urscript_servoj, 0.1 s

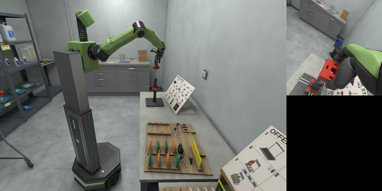R joints -37 133 83 39 109, 552 -385 1257, -3 5 -100, 81 58 0, 52, tips 15 11 125, 24 78 125, 6 78 125, -10 43 56. Torso joints 869. Base. Camera -666 -1104 1579, 74 53 -42, 59 -81 1
servoj([-0.6411, 2.3216, 1.4402, 0.6886, 1.9082])
rq_move(117)
set_thumb([0.015, 0.011, 0.125])
set_index([0.024, 0.078, 0.125])
set_middle([0.006, 0.078, 0.125])
set_ring([-0.010, 0.043, 0.056])
set_torso([0.869])
set_base([0.000, 0.000, 0.0000])

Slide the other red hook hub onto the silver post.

servoj([-0.6410, 2.3155, 1.4511, 0.6643, 1.8922])
rq_move(155)
set_thumb([0.018, 0.042, 0.119])
set_index([0.023, 0.061, 0.122])
set_middle([0.005, 0.064, 0.122])
set_ring([-0.010, 0.042, 0.056])
set_base([0.000, 0.000, 0.0005])
